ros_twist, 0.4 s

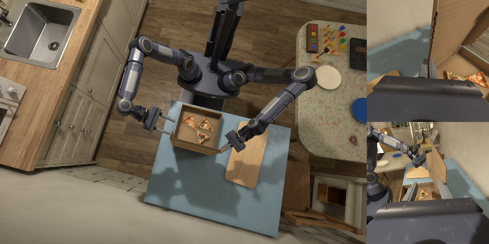R 530 -145 1169, 10 93 -35, 100 -9 3, 54. L 568 141 1016, 66 -55 -51, -66 -75 -5, 2. Base. Camera 647 -54 1969, -19 -5 -98, -24 97 0

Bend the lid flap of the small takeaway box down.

right_twist: {linear: {x: 0.109, y: -0.018, z: 0.050}, angular: {x: 0.25, y: -0.06, z: 0.18}}
right_gripper: {position: 0.053}
left_twist: {linear: {x: 0.002, y: -0.001, z: -0.001}, angular: {x: 0.00, y: 0.00, z: 0.00}}
left_gripper: {position: 0.000}
cmd_vel: {linear: {x: 0.000, y: 0.000}, angular: {z: 0.000}}
